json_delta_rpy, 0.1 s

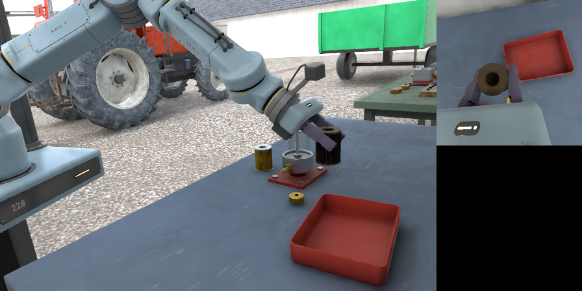R 790 120 142, 80 -17 -58, -20 -98 1, 43. Base. Camera 850 -453 324, -41 86 -30, 91 40 -9

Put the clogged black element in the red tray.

{"arm": {"position": {"x": 10.0, "y": -18.7, "z": -9.6}, "rotation": {"roll": 0.1, "pitch": -0.2, "yaw": -1.6}, "grip": 0.55}}
